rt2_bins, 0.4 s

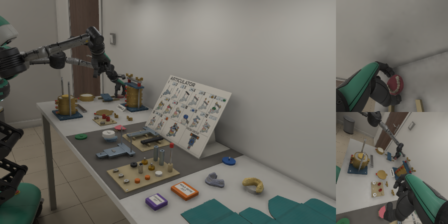R 605 -180 263, -1 1 -100, 20 98 1, 26, tips 17 18 107, 16 76 107, 6 44 74, -10 40 66, -22 39 59. L 735 438 16, -7 7 -100, -67 -75 -1, 60, tips 15 -9 125, 24 -84 126, 6 -85 125, -10 -40 66, -21 -39 60. Base. Camera 650 -1449 513, 22 93 -31, 98 -21 6

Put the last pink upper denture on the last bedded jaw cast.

0 128 128 128 128 128 128 184 128 128 128 128 128 128 128 128 128 128 128 128 128 128 128 128 128 127 128 128 128 113 128 125 128 128 131 128 128 132 128 128 128 128 128 128 128 128 128 128
